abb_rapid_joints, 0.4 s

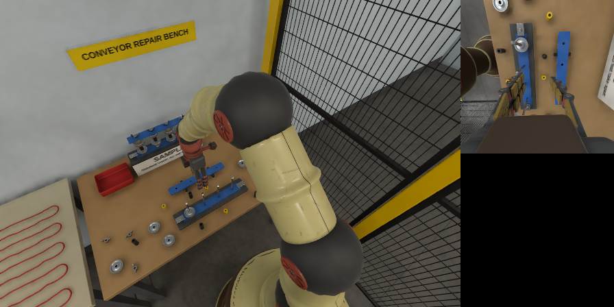R joints -16 14 28 98 1 40 -90, 539 155 168, -2 1 -100, 96 27 -1, 60. Torso joints 272. Base. Camera 51 171 937, 59 -19 -79, -30 -95 0
MoveAbsJ [-16.5,13.8,28.1,98.4,1.2,40.3,-90.1], vmax, fine, tool0;
g_MoveTo 59.9;
Set_torso [272.4];
Set_base [0.0,0.0,0.0];

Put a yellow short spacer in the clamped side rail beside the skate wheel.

MoveAbsJ [-12.6,20.8,29.8,93.8,0.5,35.9,-93.4], vmax, fine, tool0;
Set_base [0.1,0.0,0.0];
